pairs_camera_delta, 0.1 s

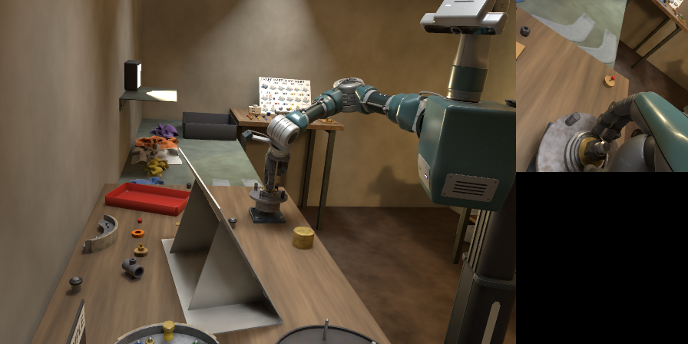R 38 38 1385, -9 95 29, -2 -29 96, 34, tips 15 22 124, 24 72 125, 6 71 125, -10 41 66, -22 39 59. Base. Camera 555, 8 -95 -29

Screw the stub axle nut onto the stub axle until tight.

position x=+0 y=+0 z=+0 rotation rx=+2.2 ry=-27.2 rz=-8.4 grip=+1 thumb thumb_x=+0 thumb_y=+0 thumb_z=+0 index index_x=+0 index_y=+0 index_z=+0 middle middle_x=+0 middle_y=+0 middle_z=+0 ring ring_x=+0 ring_y=+0 ring_z=+0 little little_x=+0 little_y=+0 little_z=+0
